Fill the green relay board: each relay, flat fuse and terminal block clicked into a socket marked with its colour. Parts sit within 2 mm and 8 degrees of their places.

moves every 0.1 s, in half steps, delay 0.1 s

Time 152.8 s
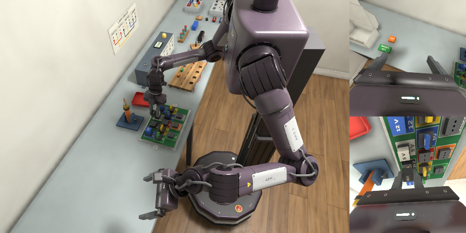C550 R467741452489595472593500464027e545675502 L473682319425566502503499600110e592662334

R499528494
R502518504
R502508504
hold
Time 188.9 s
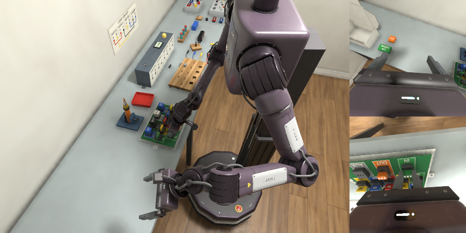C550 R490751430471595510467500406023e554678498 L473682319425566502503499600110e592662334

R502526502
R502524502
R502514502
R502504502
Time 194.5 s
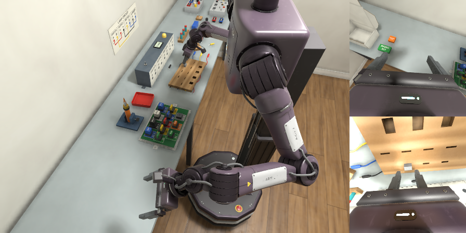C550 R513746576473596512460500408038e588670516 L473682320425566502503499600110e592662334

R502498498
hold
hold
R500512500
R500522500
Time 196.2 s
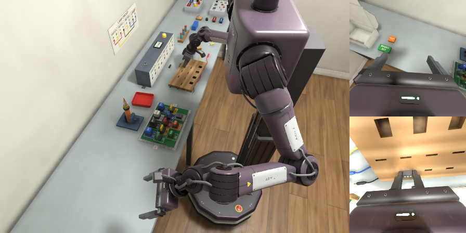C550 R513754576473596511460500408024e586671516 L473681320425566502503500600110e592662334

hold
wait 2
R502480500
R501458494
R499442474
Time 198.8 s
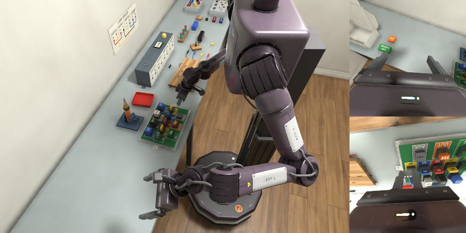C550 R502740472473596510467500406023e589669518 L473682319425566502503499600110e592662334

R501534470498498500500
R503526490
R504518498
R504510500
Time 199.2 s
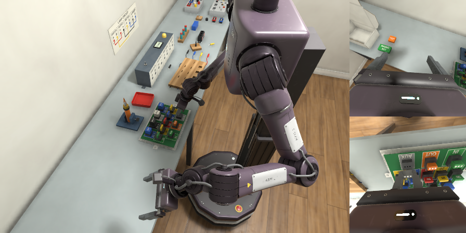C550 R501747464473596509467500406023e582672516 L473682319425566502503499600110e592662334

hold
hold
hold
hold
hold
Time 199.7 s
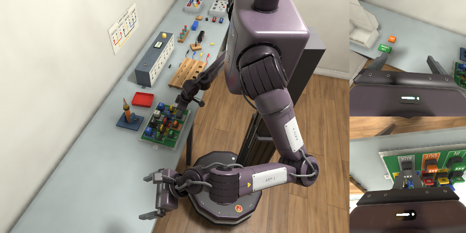C550 R502748463473596509467499405023e582672515 L473682319425566502503499600110e592662334

R502498504
R503498506
R502500504e497498506
R502500502
hold
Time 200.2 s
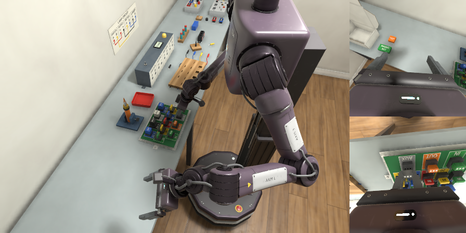C550 R502748464472596509467499405023e582672516 L473682319425566502503499600110e592662334

hold
R502500500
R502502500
R502506500
R502510502
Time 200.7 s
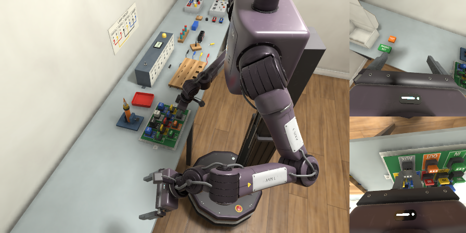C550 R502749464473596509467499405023e582672516 L473682319425566502503499600110e592662334

R502514502
R502520502
R502524502
R502526502
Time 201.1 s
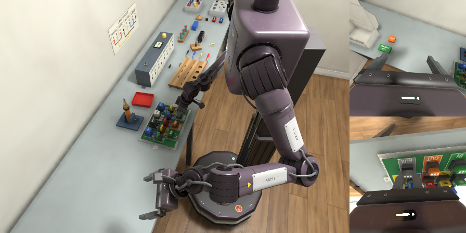C550 R502752464472596509467499406023e582672515 L473682319425566502503499600110e592662334

R502528504
R502526504
R502516504
R504504504
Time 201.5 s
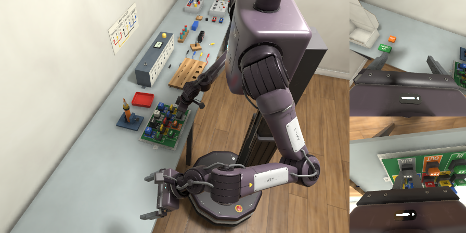C550 R502752464472596509467499406023e581672515 L474682319425566502503499600110e592662334

R502500504
R502498502
R502496502
hold
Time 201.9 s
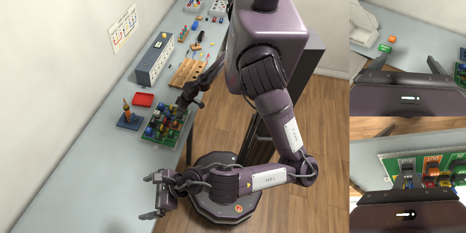C550 R502752464473596509467500405023e582672515 L473682319425566502503499600110e592662334

hold
R502498502500500500511
R502500502
hold
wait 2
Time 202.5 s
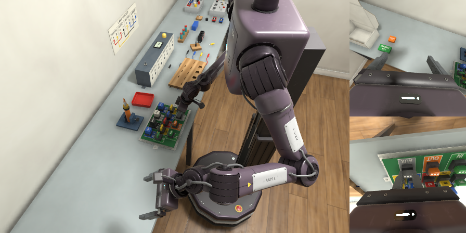C550 R502752464473596509467500406030e582672515 L473682319425566502503499600110e592662334

R502500502
hold
R502494502
R502478502
R504458502500500500522
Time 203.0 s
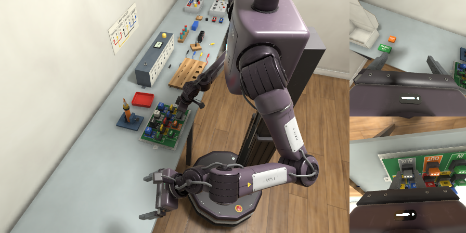C550 R502751464473596509467500405034e582672515 L473682319425566502503499600110e592662334

R511432507500500502500
R522416516502500504500
R543426534503500506500
R567448550503500508500
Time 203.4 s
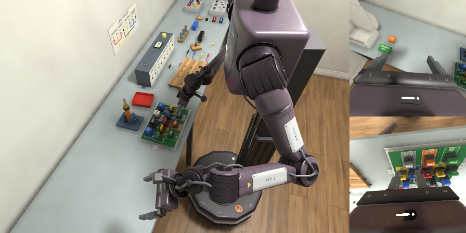C550 R504737465471595510467500405047e581668523 L473682319425566502503499600110e592662334

R582472558503500510500
R586490562503500510500
R585498564503500508500
R580498561505500506500
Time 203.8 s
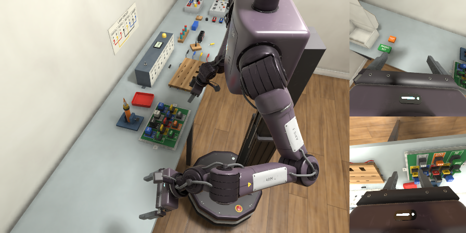C550 R521730477465593511468499405056e577650543 L473682319425566502503499600110e592662334

R565498546502500504500
R543500530
R522502516
R507500505502500500500
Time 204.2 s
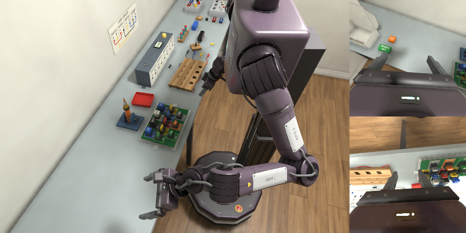C550 R535729487462592512468499405056e578640550 L473681319425566502503499600110e592662334

R500500500
hold
hold
hold
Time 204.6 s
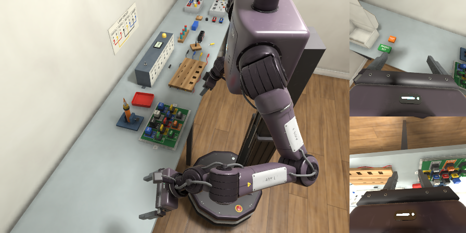C550 R535730487462592513468500405056e578640550 L473682319425566502503499600110e592662334

hold
hold
hold
hold
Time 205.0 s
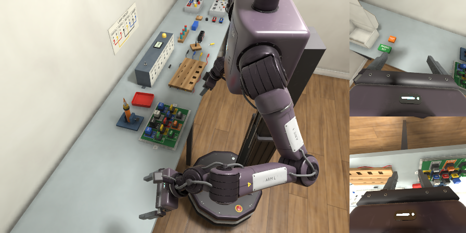C550 R535730487462592513468500405056e578640550 L473682319425566502503499600110e592662334

hold
hold
hold
hold
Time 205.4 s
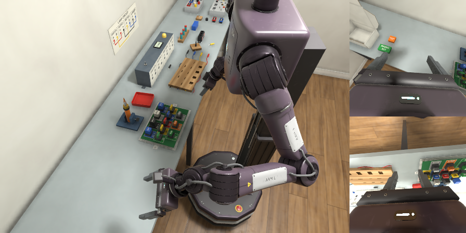C550 R535730487462592513468500405056e578640550 L473682319425566502503499600110e592662334

done
